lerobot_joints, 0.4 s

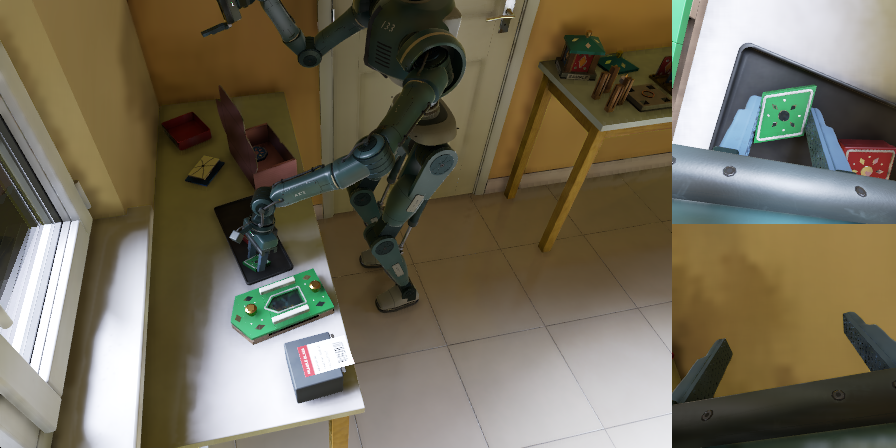R joints 44 17 -4 110 25 -73 -86, 625 -226 450, 95 22 -21, 20 5 98, 110. L joints 69 44 -95 56 79 -54 38, 587 405 24, 22 8 -97, 34 -94 0, 44. Torso joints 443. Base. Camera 586 1310 1100, -17 -67 -73, -97 25 0
{"right_j1.pos": 44.3, "right_j2.pos": 16.9, "right_j3.pos": -4.4, "right_j4.pos": 110.0, "right_j5.pos": 25.2, "right_j6.pos": -72.9, "right_j7.pos": -86.4, "right_grip.pos": 100, "left_j1.pos": 68.9, "left_j2.pos": 44.1, "left_j3.pos": -94.9, "left_j4.pos": 56.1, "left_j5.pos": 78.7, "left_j6.pos": -54.1, "left_j7.pos": 38.0, "left_grip.pos": 40, "t1.pos": 443.2, "forward.pos": 0.0, "left.pos": 0.0, "turn_left.pos": 0.0}

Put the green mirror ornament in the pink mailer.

{"right_j1.pos": 44.3, "right_j2.pos": 16.9, "right_j3.pos": -4.4, "right_j4.pos": 109.9, "right_j5.pos": 25.2, "right_j6.pos": -72.9, "right_j7.pos": -86.4, "right_grip.pos": 100, "left_j1.pos": 74.2, "left_j2.pos": 50.4, "left_j3.pos": -94.6, "left_j4.pos": 73.4, "left_j5.pos": 74.0, "left_j6.pos": -61.8, "left_j7.pos": 47.8, "left_grip.pos": 33, "t1.pos": 443.2, "forward.pos": 0.0, "left.pos": 0.0, "turn_left.pos": 0.0}
